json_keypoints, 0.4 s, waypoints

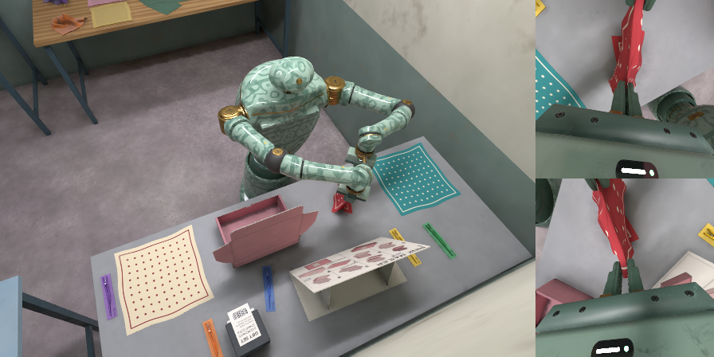R 575 77 948, -12 12 -99, 70 71 0, 11. L 485 158 948, 12 -13 -98, -71 -70 0, 2. Base. Camera 1017 -471 2039, -50 22 -84, 39 92 1
{"right": {"points": [590.2, 63.2, 1066.0, 564.4, 66.3, 947.8, 586.3, 88.7, 947.8]}, "left": {"points": [470.6, 173.7, 1066.4, 477.2, 150.3, 948.3, 493.2, 166.0, 948.2]}, "base": [0.0, 0.0, 0.000]}

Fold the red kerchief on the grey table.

{"right": {"points": [576.2, 43.4, 1103.3, 554.3, 51.0, 984.8, 574.2, 68.1, 985.1]}, "left": {"points": [469.2, 163.1, 1103.9, 475.6, 141.5, 985.6, 491.4, 154.5, 985.9]}, "base": [-0.1, -0.1, 0.000]}
